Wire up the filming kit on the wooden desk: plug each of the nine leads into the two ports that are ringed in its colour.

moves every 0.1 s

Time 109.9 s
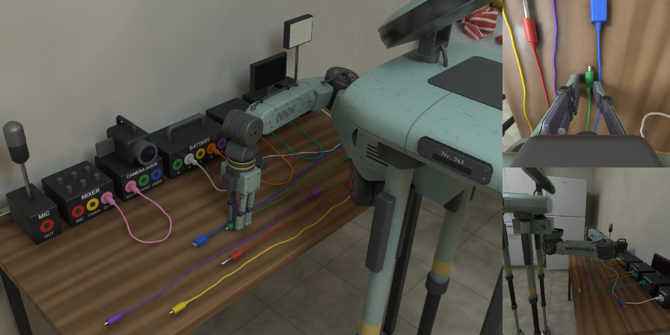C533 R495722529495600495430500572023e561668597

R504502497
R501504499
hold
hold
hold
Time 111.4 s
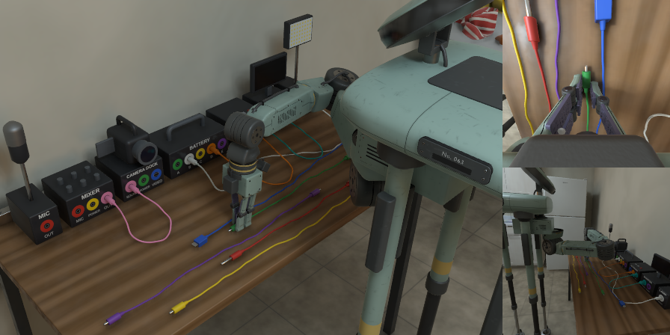C533 R496723529495600495430500572013e561669597

R500494500
R500488500500501501500
R499485500502506502500
R496484501504512503500
R490481502505515504500e493474494
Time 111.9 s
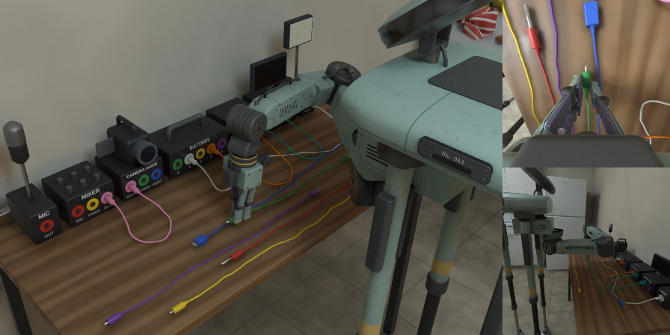C533 R495716529491600500439495579013e561664596

R485480504506516505500e491470492
R480483505506517504500
R476486506506518504500
R474490507507517503500
R474492507508517503500
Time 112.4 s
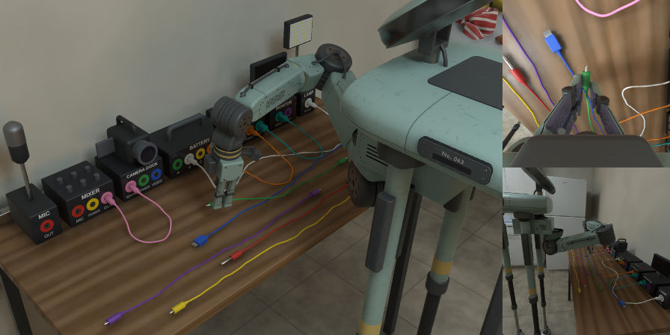C533 R483708532487598515467481593013e552651591

R473495508508517503500e472489488
R473497508507517503500e470500490
R473498509507517502500e470498488
R474498509508517501500
R474500509508517501500
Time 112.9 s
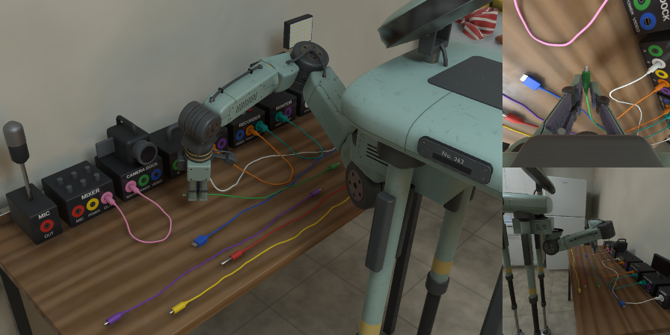C533 R469707537493594532498468595013e537646585

R474501509508517501500
R474502509508517500500
R474503509508516499500
R474504511508516499500
R476505511507516499500e474500479
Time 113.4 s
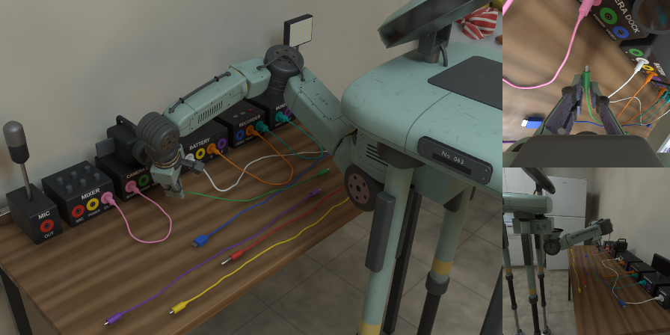C533 R455708543506589545525455586013e521645575

R477506512507517498500e474501478
R476507512507517497500e474501476
R477508513507517497500e473506476
R479509513507517497500e474512478
R483509513506517497500e475516480
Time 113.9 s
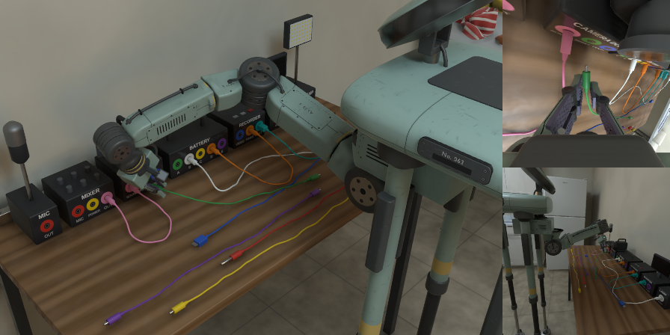C533 R444712549527582550547443567013e507647563

R487508511506516496500e478515480
R492506507505513496500e483509481
R495504504504510497500e487505484
R498502502503506499500
R500501501
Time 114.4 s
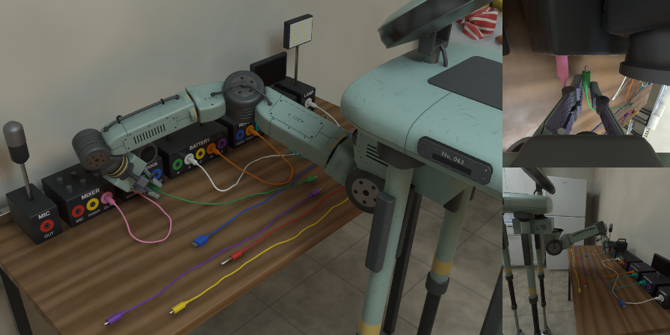C533 R440715552541577550556436553013e498652554

hold
hold
R499500500
R498500502
R497500504
